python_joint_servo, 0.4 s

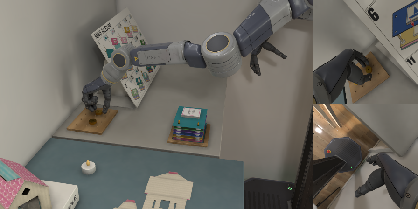R joints 2 -45 -4 143 2 -101 0, 102 -169 878, -65 4 -76, 76 7 -64, 96, tips 15 -12 123, 21 106 124, 4 106 125, -13 107 122, -28 104 102. L joints 31 60 -76 44 57 -40 3, 689 249 831, 1 0 -100, -98 18 -1, 28, tips 15 -25 125, 24 -69 125, 6 -68 125, -10 -40 66, -22 -39 60. Torso joints 626. Base. Camera 273 1249 1401, 19 -87 -46, -98 -21 0
right.servo_j([0.033, -0.788, -0.073, 2.489, 0.029, -1.758, -0.005])
right.gripper.move(0.096)
right.move_thumb(0.015, -0.012, 0.123)
right.move_index(0.021, 0.106, 0.124)
right.move_middle(0.004, 0.106, 0.125)
right.move_ring(-0.013, 0.107, 0.122)
right.move_little(-0.028, 0.104, 0.102)
left.servo_j([0.549, 1.046, -1.322, 0.763, 0.999, -0.694, 0.047])
left.gripper.move(0.028)
left.move_thumb(0.015, -0.025, 0.125)
left.move_index(0.024, -0.069, 0.125)
left.move_middle(0.006, -0.068, 0.125)
left.move_ring(-0.010, -0.040, 0.066)
left.move_little(-0.022, -0.039, 0.060)
torso.move(0.626)
base.move(0.000, 0.000, 0.000)

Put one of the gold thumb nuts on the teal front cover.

right.servo_j([0.033, -0.789, -0.074, 2.486, 0.029, -1.754, -0.005])
left.servo_j([0.539, 1.044, -1.344, 0.735, 1.024, -0.664, 0.036])
left.move_thumb(0.015, -0.025, 0.124)
